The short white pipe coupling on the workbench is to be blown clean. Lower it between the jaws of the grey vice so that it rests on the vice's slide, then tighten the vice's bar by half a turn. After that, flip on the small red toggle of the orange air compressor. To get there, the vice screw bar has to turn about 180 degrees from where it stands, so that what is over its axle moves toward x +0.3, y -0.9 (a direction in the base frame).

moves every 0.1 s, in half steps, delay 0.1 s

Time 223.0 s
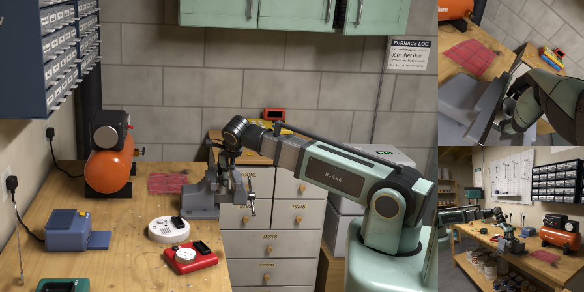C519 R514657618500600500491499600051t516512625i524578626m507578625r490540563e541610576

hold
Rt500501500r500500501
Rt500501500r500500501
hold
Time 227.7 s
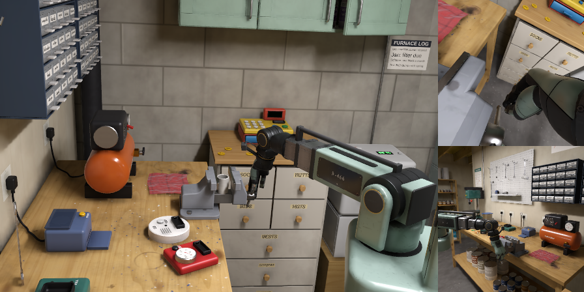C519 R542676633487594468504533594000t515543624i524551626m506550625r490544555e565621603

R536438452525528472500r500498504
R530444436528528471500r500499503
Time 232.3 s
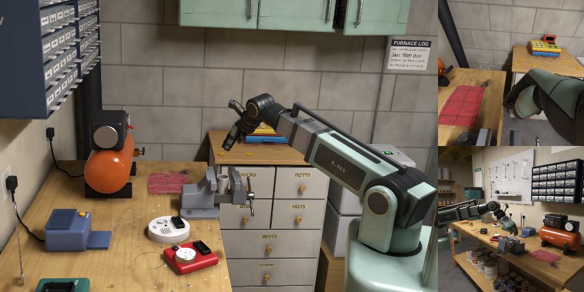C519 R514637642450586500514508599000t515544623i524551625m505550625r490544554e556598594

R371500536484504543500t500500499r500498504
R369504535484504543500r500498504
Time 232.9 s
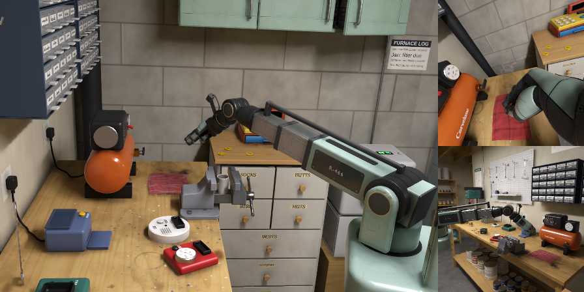C519 R480636650422562491510526596000t515542623i524550626m505551625r490541559e538603608

R364510527484504541500m500499499
R365510525484504541500
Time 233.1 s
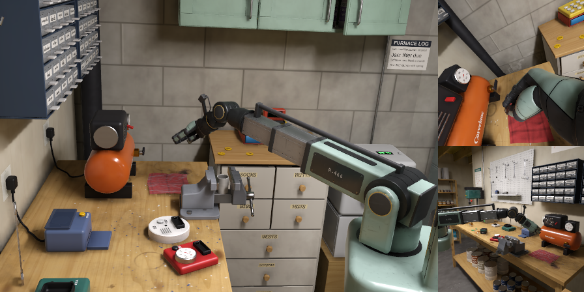C519 R469637652415552489507531595000t515542623i524550626m505551625r490541560e531606612

R372506523485504539500
R382504521487502536500i499498499
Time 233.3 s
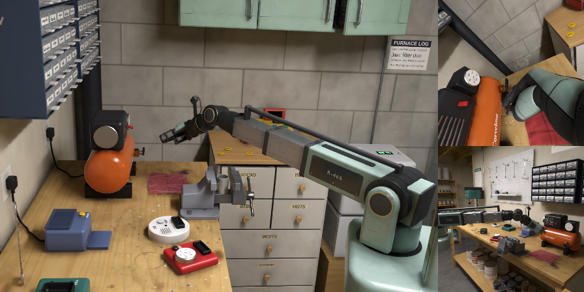C519 R458637654410542488504536593000t515542623i524550626m505550624r490541560e524610615

R404502515489502530500t500502500
R430502511492502523500
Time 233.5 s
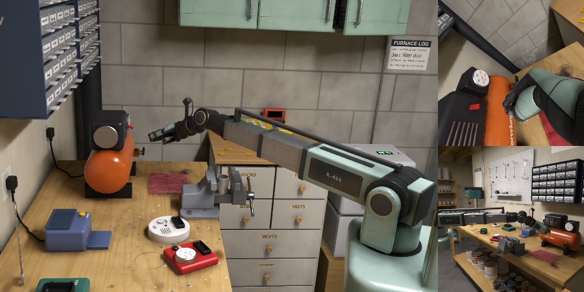C519 R448637656406532487501540592000t515542623i524550625m505550624r490541560e516613618

R461500505m501499500
R482500501498500506500
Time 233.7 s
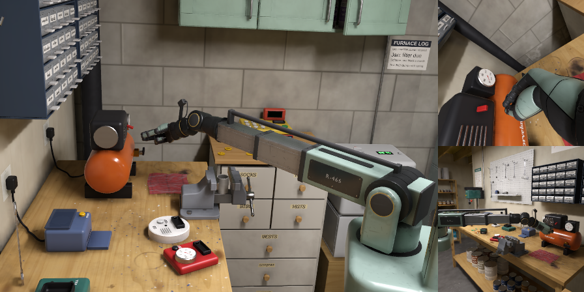C519 R442637657404525487499542591000t515543623i524550625m505550625r490541560e511616620

hold
hold
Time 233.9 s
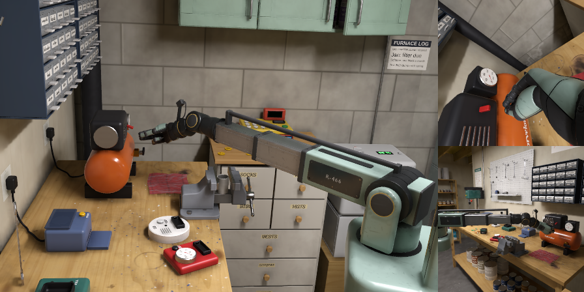C519 R441637657404524487498543590000t515542623i524550625m506550625r490541560e510616620

hold
R483500499
R467498497
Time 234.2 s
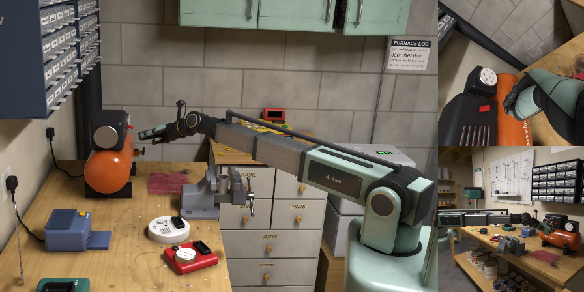C519 R441637657404524487498543590000t515542623i524550625m507550625r490541560e510617620

R452496495
R452492495
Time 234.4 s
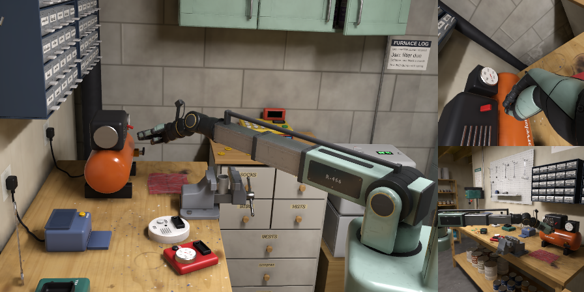C519 R439637657404524487498543590000t515542623i524550625m507550625r490541560e508617620

R465484496
R479478498
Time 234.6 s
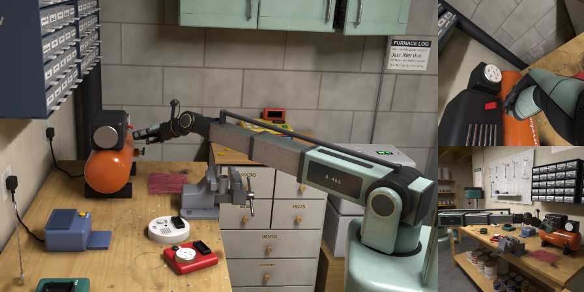C519 R435636656404524487498543590000t515542623i524550625m507550625r490541560e504616620

R494474499t501502499
R502474501
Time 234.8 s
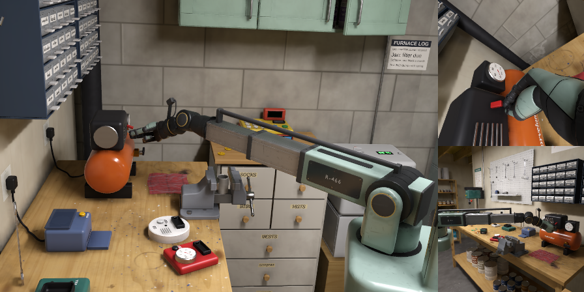C519 R432635656404524487498543590000t515542623i524550625m507550625r490541560e502615620

R504474500i499497499
R506474501t501505499i499495499m499498499
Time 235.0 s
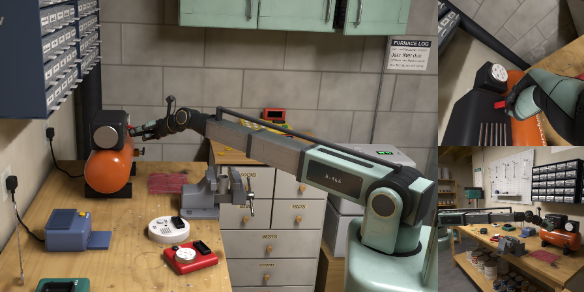C519 R432633656404524487498543590000t516542623i524551625m507550625r490541560e502613620

Rt501513496i497491497m499494497
Rt502519492i496488495m499491495r500500498
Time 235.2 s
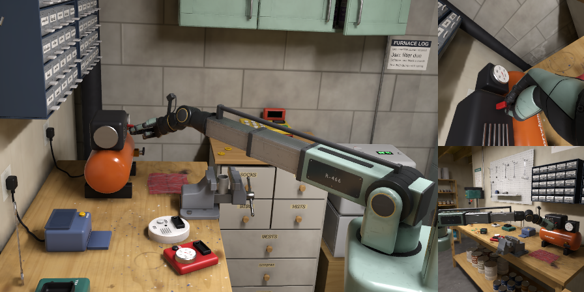C519 R433631656404524487498543590000t516543623i524551626m506550625r490541560e502612620

R500498500i497490495r500501497
hold
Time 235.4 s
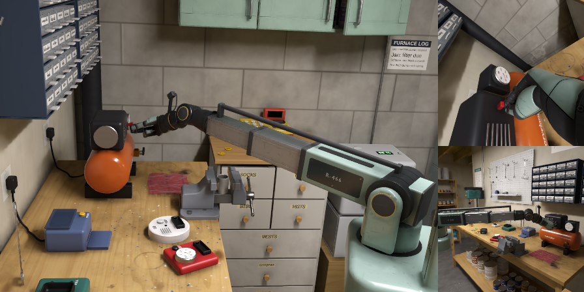C519 R433630656404524487498543590000t515544623i523550626m506549625r490541560e502611620

Rr500501498
hold
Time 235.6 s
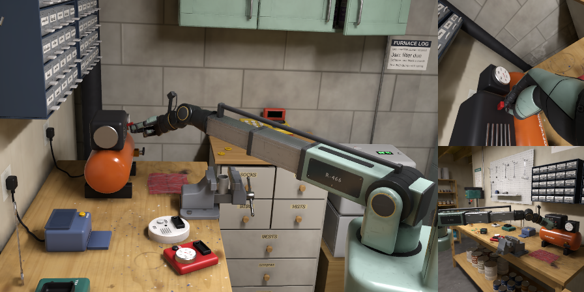C519 R433630656404524487498543590000t515545623i524550625m506549624r490542558e502611620

Rr500501499
hold
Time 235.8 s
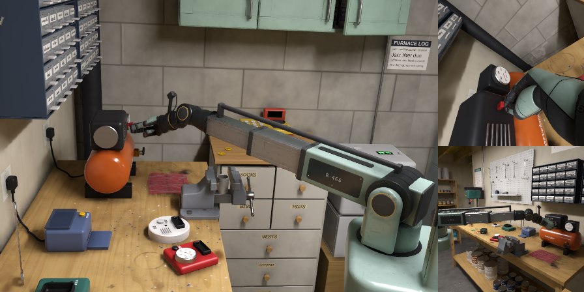C519 R433630656404524487498543590000t516546622i525550625m506549624r490543557e502611620

Rt502510496i497494498m499495498r500501498
R504498500t501505498i498497499m499499499
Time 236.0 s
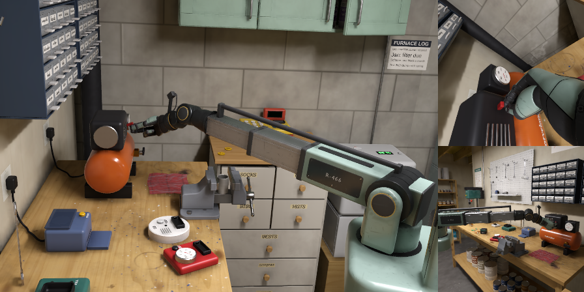C519 R433630656404524487498543590000t516546622i525550625m506549624r490543556e502611620

R523498501t500488502i501512503m500514503r500499501
R546498505t500463504i504536503m501535505r500498505
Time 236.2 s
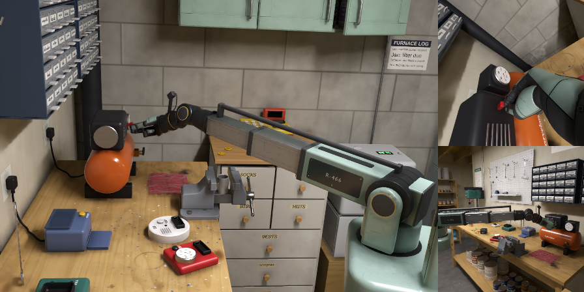C519 R433630656404524487498543590000t515545623i524551626m505550625r490544555e503611620

R571490507t499445500i503549499m501553501r500498507
R588482507t500456497i500535497
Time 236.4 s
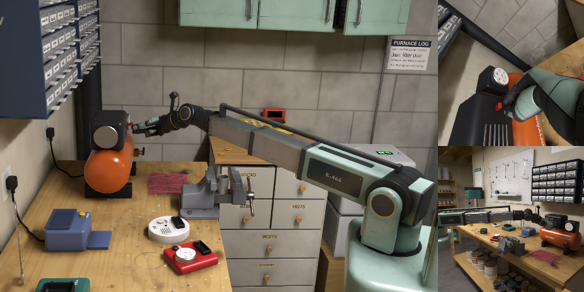C519 R436630657404524487498543590019t515532625i526565629m506565628r490543557e505611620

R598474510t500476496i496522495m500522496r500499505
R596470509r500499505
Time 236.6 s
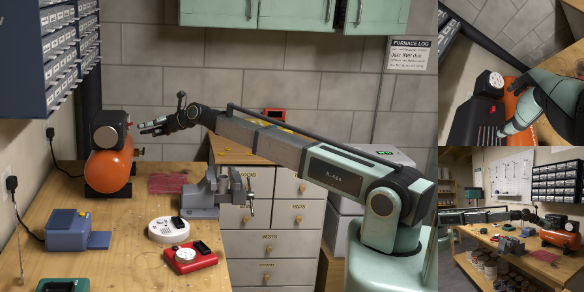C519 R441629657404524487498543590076t515502626i528592628m506594629r490542561e512610621

R581474509
R561480505i499501500m500500499
